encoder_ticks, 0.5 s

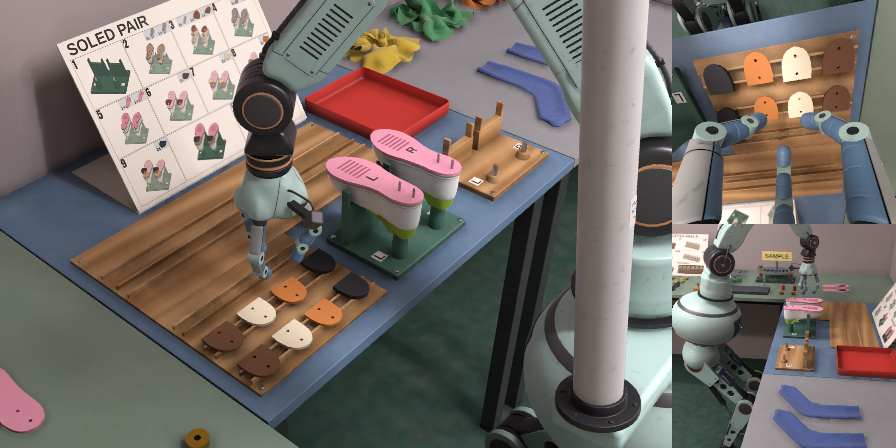R joints -32 21 113 -9 37 -13, 357 234 101, 0 0 -100, 62 78 0, 44, tips 0 -30 146, 26 15 146, -26 15 146. Torso joints 223. Base. Camera -300 861 849, 52 -60 -61, -75 -66 1
1685,2290,3339,1947,2469,1900,44,0,-30,146,26,15,146,-26,15,146,223,0,0,2048

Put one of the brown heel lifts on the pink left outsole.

1588,2431,3210,1918,2468,1921,45,0,-30,146,26,15,146,-27,15,146,223,0,0,2048
